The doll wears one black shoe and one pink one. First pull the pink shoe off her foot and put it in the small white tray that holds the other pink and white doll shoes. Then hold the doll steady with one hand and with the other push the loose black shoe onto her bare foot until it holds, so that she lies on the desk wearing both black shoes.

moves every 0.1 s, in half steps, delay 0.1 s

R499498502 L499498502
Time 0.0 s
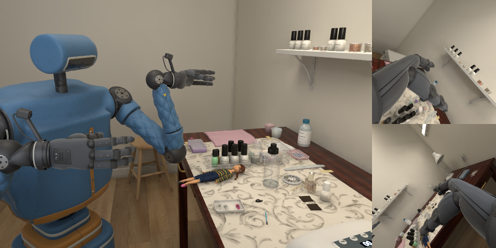C516 R456554408564507577577498436096t517487622i529606624m506607625r482607621e360614381 L524531526598510486485500401096t517513622i529394624m506393625r482393621e487603513

Rm500498500
Rm500481499r501490501
Rm500456486r504458495
Ri500499500m500445464r505437468
Rm500459458r504449449
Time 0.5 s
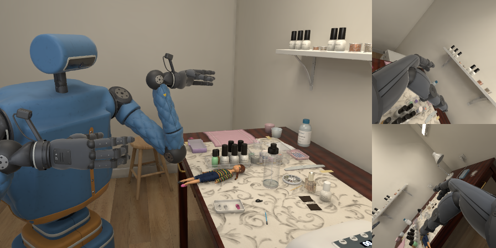C516 R456554408564507577577498436080t517487622i529605624m506562609r486563614e360614382 L524531526598510486485500401096t517513622i529394624m506393625r482393621e487603513

Rm500482469r501477455
Rr500497477
Rm500498494r500500492
Rm500500496r500500497
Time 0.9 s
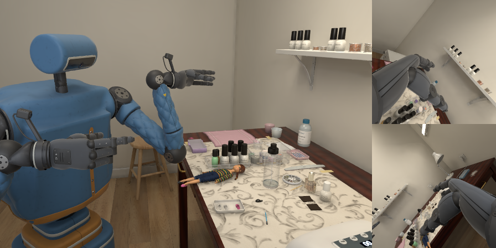C516 R456554408564507577577498436071t517487622i529605624m506544578r487540568e360614382 L524531526598510486485500401096t517513622i529394624m506393625r482393621e487603513

Lm500502500
Lm500519499r501511502
Lm500544486r504542495
Li500501500m500555464r505563468
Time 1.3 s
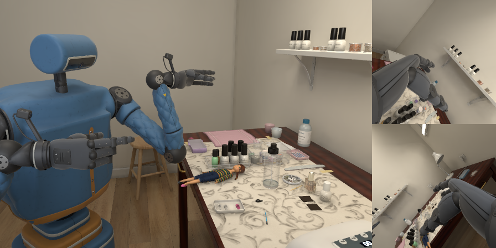C516 R456554408564507577577498436071t517487622i529605624m506544575r487540567e360614382 L524531526598510486485500401091t517513622i529394624m506416622r484410623e487603513

Lm500541458r504551450
Lm500518469r501523457
hold
Lm500501494r500501493
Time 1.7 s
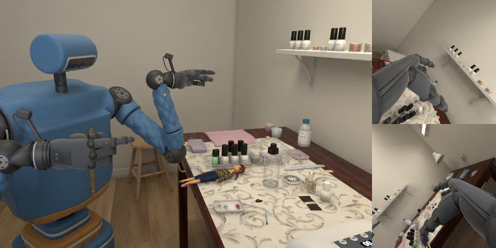C516 R456554408564507577577498436071t517487622i529605624m506544575r487540567e360614382 L524531526598510486485500401071t517513622i529395624m506456580r487460573e487603513

Lm500500496r500500495
Lm500500497r500499496
L498492503501498498500
L498486503504496493500
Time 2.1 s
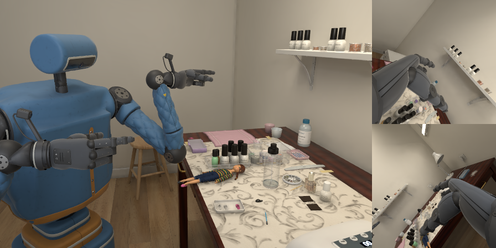C516 R456554408564507577577498436071t517487622i529605624m506544575r487540567e360614382 L524531526598510486486500401071t517513622i529395624m506456575r487460567e487603513

L499480504508492491500
L501474503512488489500
L499468502515486484500
L498462499519486479500
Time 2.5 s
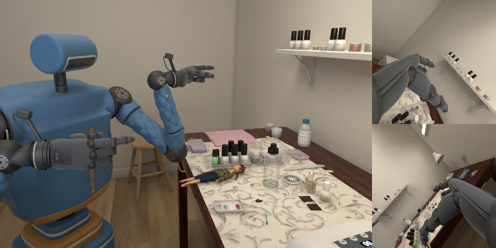C516 R456554408564507577577498436071t517487622i529605624m506544575r487540567e360614382 L524525526600501495495510401071t517513622i529395624m506456575r487460567e488603517

L496456495523484477500
L493450488528482473500e514500548
L493448478533482469500e516498556
L490448467539482466500
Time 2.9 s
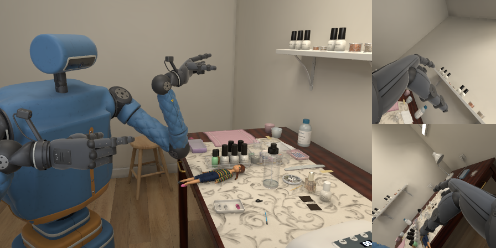C516 R456554408564507577577498436071t517487622i529605624m506544575r487540567e360614382 L523514524598481506512530405071t517513622i529395624m506456575r487460567e491603527

L488452453545482465500
R497496501 L489458437550484461500
L490470421557488461500
L492488406566490462500
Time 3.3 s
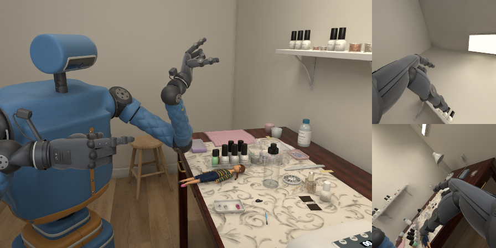C516 R456554408564507577577498436071t517487622i529605624m506544575r487540567e360614381 L521505510587452505535557426071t517513622i529395624m506456575r487460567e494601540

L498512391572492463500
L507542380579494468500e506474583
L519578376588494472500
L534614383594496478500
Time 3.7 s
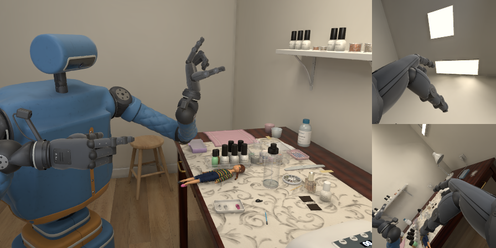C516 R456554408564507577577498436071t517487622i529605624m506544575r487540567e360614381 L521511486575437480554576463071t517513622i529395624m506456575r487460567e495598553

L545632403594496488500
L542614432584496493500e493468562
L530576458569494497500e493476543
L520552470559494501500e495480533
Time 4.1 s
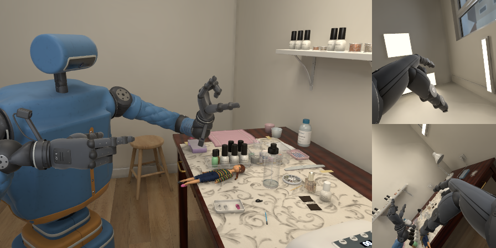C516 R456553408564507577577498436071t517487622i529605624m506544575r487540567e360614381 L531538466572456446561577518071t517513622i529395624m506456575r487460567e493591570

L514544476554502505500e496482524
L512544479548510515500e499484516
L509542479542518530500e503484509
L505542482539522542500e505484503
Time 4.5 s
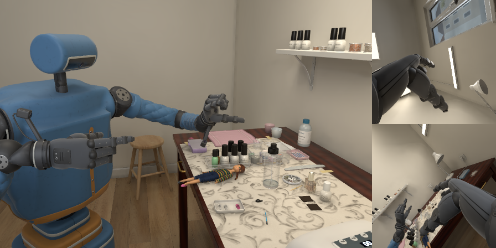C516 R456554408564507577577498436071t517487622i529605624m506544575r487540567e360614381 L535551459570492429555569547071t517513622i529395624m506456575r487460567e492586577

L502542489537518549500e505484503
L500544500535512552500e505482503
L497544508535508552500e505484503
L497540515532504552500e506484502
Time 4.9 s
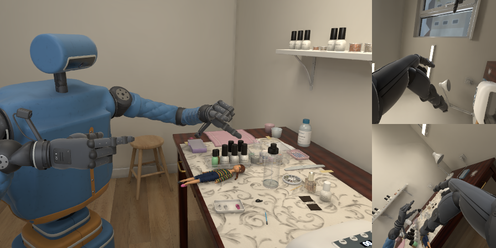C516 R456554408564507577577498436071t517487622i529605624m506544575r487540567e360614381 L535563458557537427533572562071t517513622i529395624m506456575r487460567e493583578

L497538522532500552500e504486501
L496536528531496551500e504488501
L495534533529492550500e504488501
L496532538529488548500e503490499
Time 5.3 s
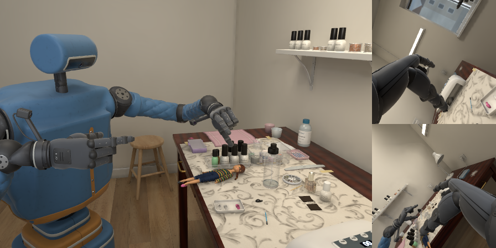C516 R456554408564507577577498436071t517487622i529605624m506544575r487540567e360614381 L534574464536572441503563578071t517513622i529395624m506456575r487460567e494579579

L494524542528484545500e503490499
L492522545527482542500e503490499
L493518543524482540500e503492499
L493514543522480536500e503492499
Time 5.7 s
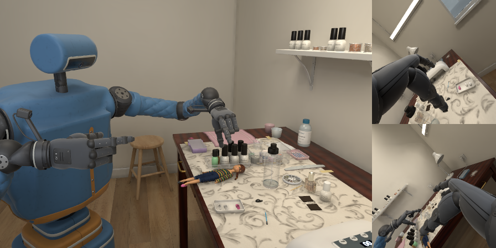C516 R456553408564507577577498436071t517487622i529605624m506544575r487540567e359614382 L533580475516590460474542587071t517513622i529395624m506456575r487460567e494577581

L492512545521480533500e503494499
L491508542521480530500e504494498
L491506539518480527500e504494498
L490502537516480523500e503496495
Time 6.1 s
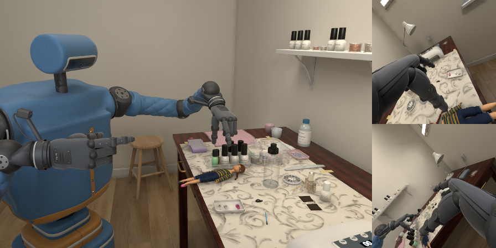C516 R456554408564507577577498436071t517487622i529605624m506544575r487540567e360614381 L531583485498597476453521586071t517513622i529395624m506456575r487460567e494575582

L491500535516482520500
L492500531513484516500
L493502524512486515500
L494500520509488511500e504502493
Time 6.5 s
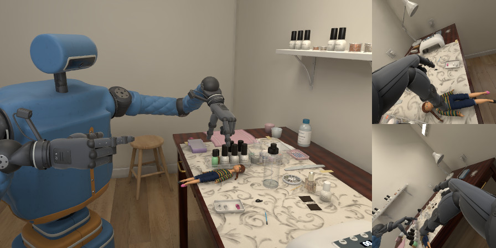C516 R456553408564507577577498436071t517487622i529605624m506544575r487540567e360614381 L529584492487598485440505580071t517513622i529395624m506456575r487460567e494573582

L495496518506490509500e502502497
L496496514506494506500e502500497
L496496509503496502500e502502494
L496498502502498501500
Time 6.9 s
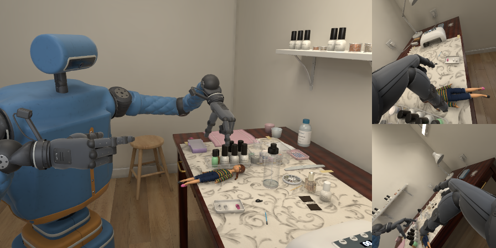C516 R456553408564507577577498436071t517487622i529605624m506544575r487540567e360614381 L528583495483598488436499577071t517513622i529395624m506456575r487460567e493573583

hold
hold
hold
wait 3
L497494501
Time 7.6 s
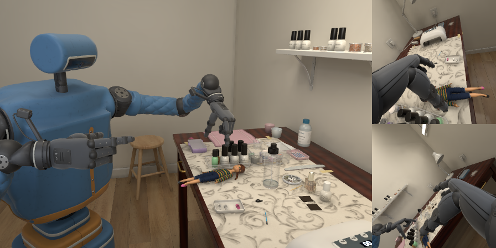C516 R456554408564507577577498436071t517487622i529605624m506544575r487540567e359614382 L528584495483598488436498576071t517513622i529395624m506456575r487460567e494573582

hold
hold
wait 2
Le500480507
Le498462518
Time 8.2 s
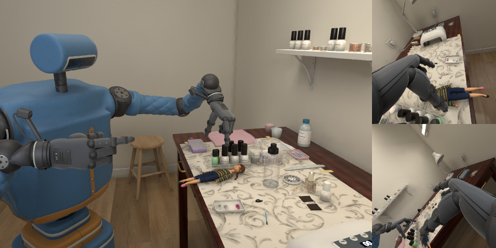C516 R456554408564507577577498436071t517487622i529605624m506544575r487540567e359614382 L528583495483598488436498577071t517513622i529395624m506456575r487460567e493571583

L496496502e497464515
Le497470512
Le497472508
Le498474506
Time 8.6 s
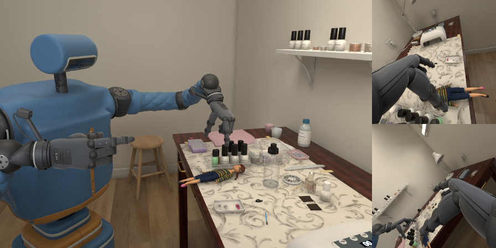C516 R456553408564507577577498436071t517487622i529605624m506544575r487540567e360614381 L528583495483598488436498576071t517513622i529395624m506456575r487460567e492563587

Le498476506
Le500478500
Le499480502
Le500480500
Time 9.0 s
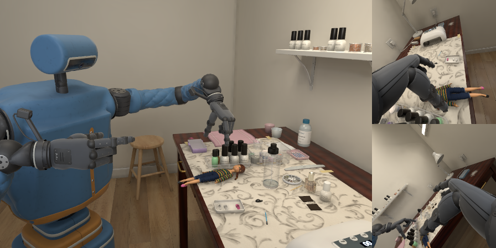C516 R456553408564507577577498436071t517487622i529605624m506544575r487540567e360614381 L528583495483598488436498576071t517513622i529395624m506456575r487460567e491558588

Le500482500
Le500480500
Le499482502
Le500482500
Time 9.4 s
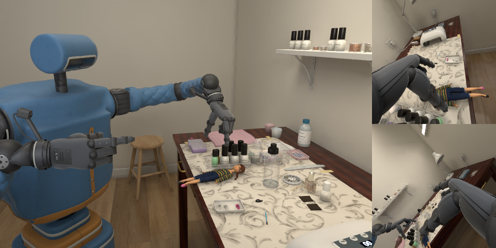C516 R456554408564507577577498436071t517487622i529605624m506544575r487540567e360614381 L528583495483598488436498576071t517513622i529395624m506456575r487460567e491554589

Le499480502
hold
Le501482498
Re499498502 Le499476497
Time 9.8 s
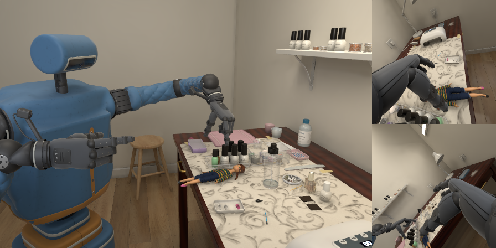C516 R456553408564507577577498436071t517487622i529605624m506544575r487540567e360614381 L528583495483598488436498576071t517513622i529395624m506456575r487460567e490550590

Re501500498 Le499476497
Le498482496
Re500498500 Le499478497
Le497478498
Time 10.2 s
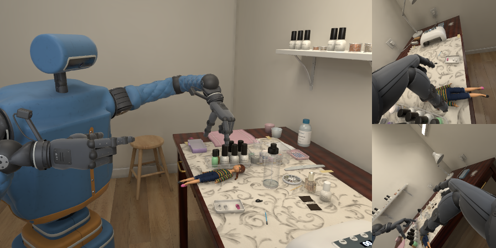C516 R456553408564507577577498436071t517487622i529605624m506544575r487540567e359614381 L528583495483598488436498576071t517513622i529395624m506456575r487460567e489545590

Le497478498
Le496470495
Le498470492
Le497472493
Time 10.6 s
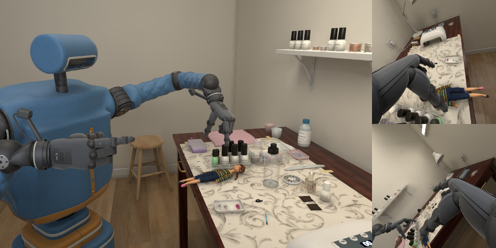C516 R456554408564507577577498436071t517487622i529605624m506544575r487540567e359614381 L528583495483598488436498576071t517513622i529395624m506456575r487460567e488541590

Le496466492
hold
hold
hold
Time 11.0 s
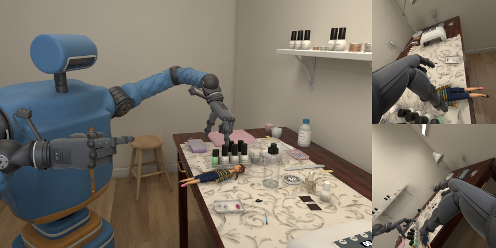C516 R456553408564507577577498436071t517487622i529605624m506544575r487540567e359614381 L528583495483598488436498576071t517513622i529395624m506456575r487460567e487536590

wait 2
R497496501 L497496501
Re509504497 Le503502495
R496496502e514508493 Le503508495
Re518510488 L497496501e505514496
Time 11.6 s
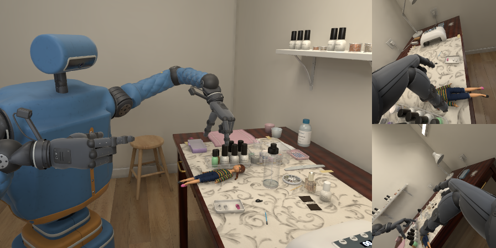C516 R456553408564507577577498436071t517487622i529605624m506544575r487540567e360614381 L528583495483598488436498576071t517513622i529395624m506456575r487460567e487536590

Re520510484 Le505520496
R497494501e525510480 L497494501e505524496
Re529512478 L497494501e507526497
Re530512477 Le508530496
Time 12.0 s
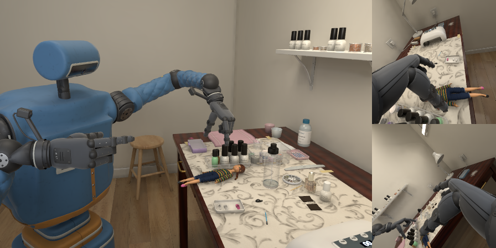C516 R456553408564507577577498436071t517487622i529605624m506544575r487540567e366617376 L528583495483598488436498576071t517513622i529395624m506456575r487460567e488543590

Re532512473 Le509536494
Re536512471 Le512542493
Re537510469 Le515546491
Re537508469 Le517546489
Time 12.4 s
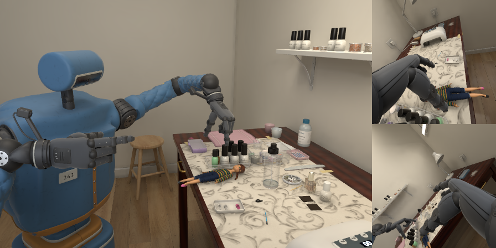C516 R456553408564508577577498436071t517487622i529605624m506544575r487540567e373620370 L528583495483598488436498576071t517513622i529395624m506456575r487460567e490553589

Re536508471 Le517544489
Re536508474 Le518542488
Re535506473 Le519540486
Re535504473 Le519540486
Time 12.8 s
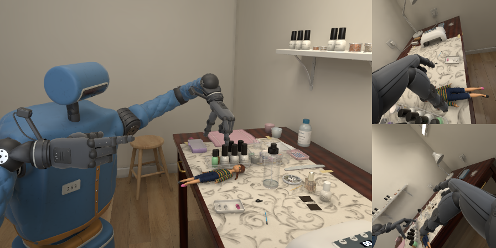C516 R456553408564507577577498436071t517487622i529605624m506544575r487540567e381620363 L528583495483598488435498576071t517513622i529395624m506456575r487460567e493563587

Re535504475 Le518538483
Re534504477 Le518536483
R497498501e531504478 Le518534483
Re531502478 L497498501e518532483
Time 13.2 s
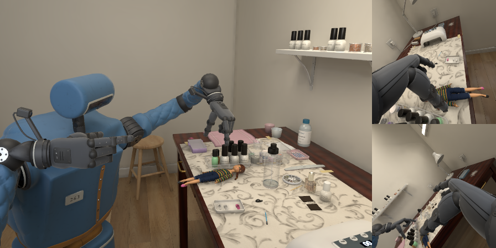C516 R456553408564508577577498436071t517487622i529605624m506544575r487540567e387620359 L528583495483598488435498576071t517513622i529395624m506456575r487460567e496570585

Re529502481 Le518530483
Re523502487 Le515524484
Re518504490 Le513516487
R497500501e513506492 L498498499e510512488
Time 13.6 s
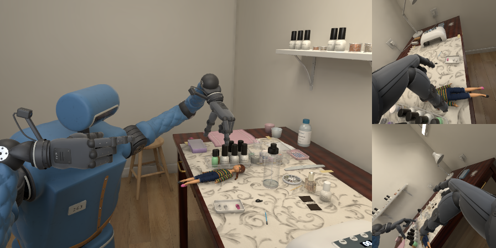C516 R456553408564507577577498436071t517487622i529605624m506544575r487540567e394619354 L528583495483598488436498576071t517513622i529395624m506456575r487460567e500578582

Re508508496 L498500499e509510489
Le507506493
hold
hold
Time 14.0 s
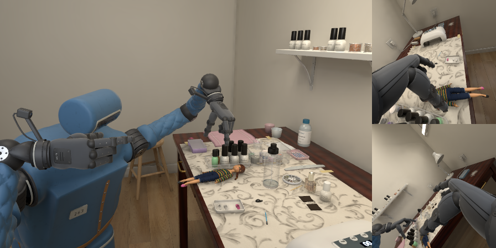C516 R455553408564508577577498436071t517487622i529605624m506544575r487540567e396619353 L528583495483598488436498576071t517513622i529395624m506456575r487460567e501579581

hold
R504502508508496505500t500505502i499490502 L503520502t500495502i499510502
R510504514518490512500t500511502i498484500 L507540504t500489502i498516502
R516506520523486515500i499485498 L508560505i499515501e503540509
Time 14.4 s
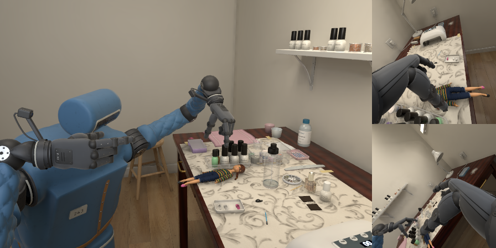C516 R457554410561505579579506439061t517492623i528595625m506544575r487540567e397619354 L529588495483598488436498576061t517508623i528404625m506456575r487460567e500582582

R516508523527486518500t500511500i499489492 L505572503t500489500i499511499e500548514
R517510525530486520500t500510495i499489485 L502578504t500490500i499510500e495544518
R516510527529488521500t500510491i499489488 L498572503t500490500i499512500e493536517
R514510526525488521500t500512485i499490493 L497556501t500488500i499512500
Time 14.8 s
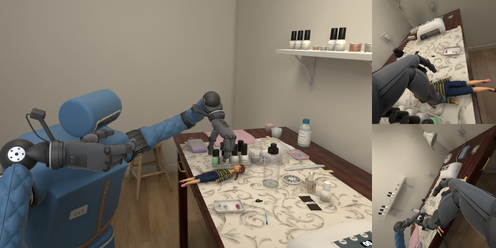C516 R461556416552496585582530452037t517507620i527578611m506544575r487540567e404621356 L530605496483598488436498576040t517495624i527420625m506456575r487460567e499592586

R513508523523490520500t500511488i499490498 L498534499t500490500i499512500
R513510523525490521500t500510492i499489499 L498514499t500491500i499512500
R515510524526490522500t500510497i499489499 Lt500492500i499512500
R517512525527490525500t500511499i499495500 L497498501t500492500i500506500
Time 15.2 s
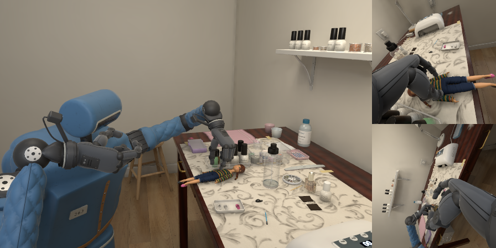C516 R464558421546487588579552466018t517520607i526565609m506544575r487540567e409622359 L530610496483598488436498576021t517483624i525435625m506456575r487460567e498594588

R514510526526490526500t500509500i500496500 Lt500490500i500505500
R514510526523492527500t500507500 Lt500488500
R515510524523492527500t500498500i500498499m500500499 Lt500497499i500504499
R514512526523492527500t501501498i500492497m500500497r500501498e525512521 Lt501489497i499512496m500500498r500500498
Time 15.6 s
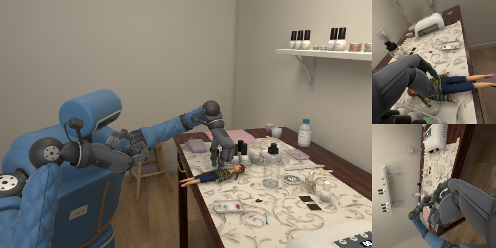C516 R468561427544480588567572483007t517529608i525561609m506544575r487540567e414622363 L530610496483598488436498576007t517472624i525440625m506456575r487460567e498594588

R514512526523494527500t500501500i500500501m500499500r500501500e523512523 Lt500496500i500499500m500500499r500501500
R513512528522496529500t500503500i500502501m500500501e520508518 Lt500494499i500504499m500500499r500500499
R512512525521496530500t500500501i500502501m500500501r500500501e518506517 Lt500489497i499509496m500500497r500500498
R512512525521496530500t501506498i500494497m500500498r500500498 Lt499501500i500498500m500500501r500500501
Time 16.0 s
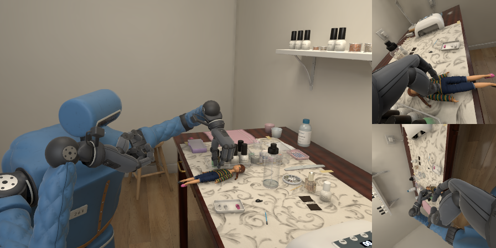C516 R472564433545475586550587499005t517530607i525560609m506544575r487541567e419623367 L530610496483598488436498576000t517464622i524448623m506456573r487460565e498594588

R511514527521496530500t500502500i500501500m500500501r500499500 Li501492502
R512514525520496532500m500500501 Lt500505502
R512514525518498531500m500500501
R511512527517498533500i500501501
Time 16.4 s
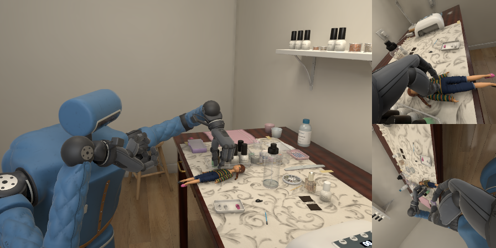C516 R475567438549474583530595513003t518532607i525560608m506544575r487540567e422623370 L530610496483598488436498576002t517467623i525440624m506456575r487460567e498593588

R511512527517498533500e502488497
R510514525517500533500e499488494
R509514523516500534500e507494504
R511514527514500533500e504488501
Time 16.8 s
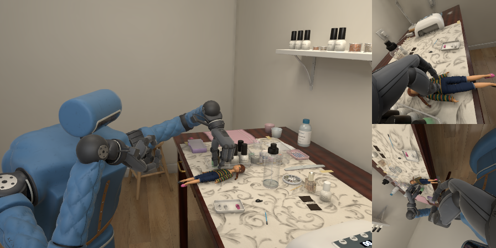C516 R478571444556477580501596527003t518532607i525561609m506544575r487540567e424620371 L530610496483598488436498576003t517467623i525440624m506456575r487460567e498594588

R511514527514502533500e502484497
R509514523512502532500e506490502
R509514523511502531500e506488502
R508514524511504531500e504484498
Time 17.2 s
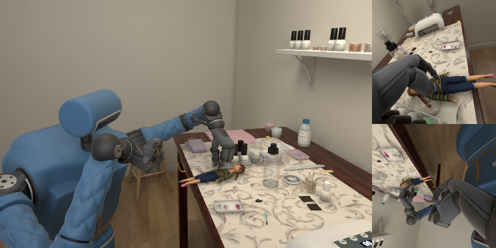C516 R481576450562485577478591536003t518532607i525561609m506544575r487540567e425616371 L530610496483598488436498576003t517467623i525440624m506456575r487460567e498594588

R508514524511504534500e507488504
R509516523510504535500e509488508
R508514524510504535500e504480501
R508514524510506535500e504474498
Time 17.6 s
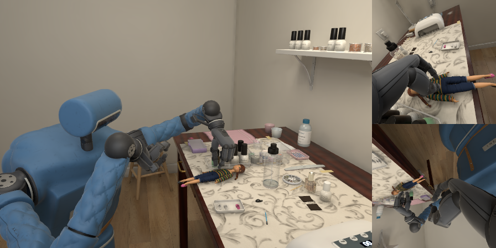C516 R484580456567496574456578544003t518532607i525561609m506544575r487540567e427612371 L530610496483598488436498576003t517467623i525440624m506456575r487460567e498593588

R509516523507506536500e502472497
R508516524507506536500e507478504
R506514523507508536500
R506516523507508536500
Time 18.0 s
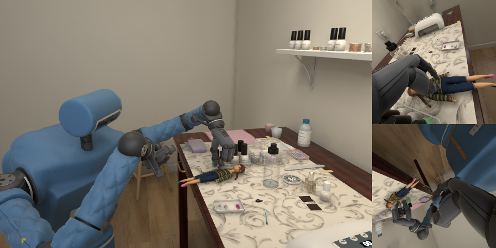C516 R487584461570512571438560551003t518532607i525561609m506544575r487540567e429606372 L530610496483598488436498576003t517467623i525440624m506456575r487460567e498593588

R509516523506508535500
R507514522505508532500
R506514520505508532500
R506514520504510534500
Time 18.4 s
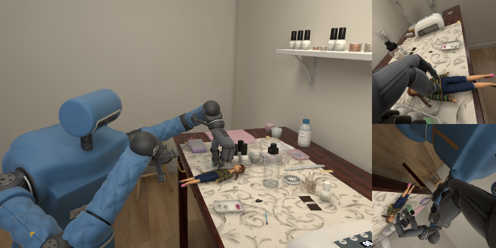C516 R489589466569527567428540557003t518532607i525561609m506544575r487540567e432605376 L530610496483598488436498576003t517467623i525440624m506456575r487460567e498593588

R507516522504510534500
R507516522504510534500
R506518520503512535500
R506516520501512534500
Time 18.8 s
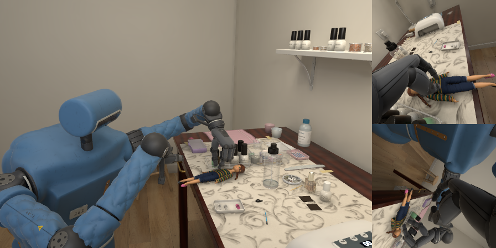C516 R491594470565544562426518564003t518532607i525561609m506544575r487540567e435604380 L530610496483598488436498576003t517467623i525440624m506456575r487460567e498593588

R507518519501512534500
R508518517501514534500
R506518516501514534500
R505518515501514534500
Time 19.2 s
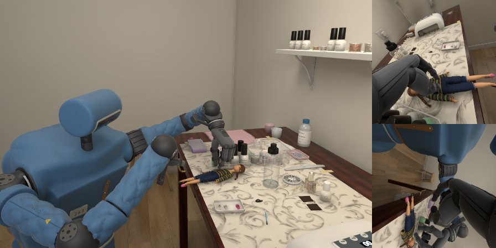C516 R493599474556560556430498572003t518532607i525561609m506544575r487540567e438602384 L530610496483598488436498576003t517467623i525440624m506456575r487460567e498593588

R505520515501514534500
R504520512501514532500
R503520509499514531500
R502522508499516531500
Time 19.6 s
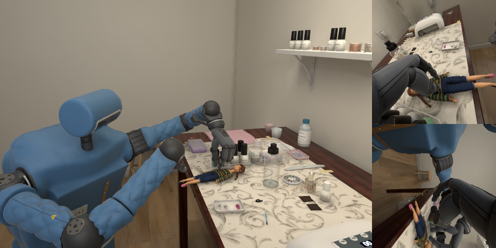C516 R494605477545574551441481579003t518532607i525561609m506544575r487540567e440602387 L530610496483598488436498576003t517467623i525440624m506456575r487460567e498593588

R501522506499516531500
R502520504501516532500
R502516504499518531500e502486501
R499512504498514525500e500480500
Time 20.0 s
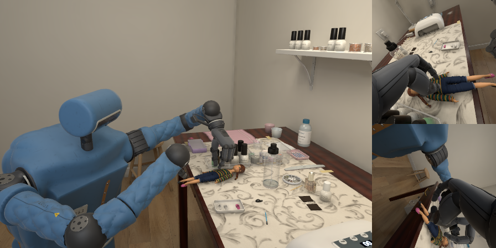C516 R494610478532583545458469586003t518532607i525561609m506544575r487540567e440600388 L530610496483598488436498576003t517467623i525440624m506456575r487460567e498593588

R499506502499510516500
hold
hold
R498498499500500500500
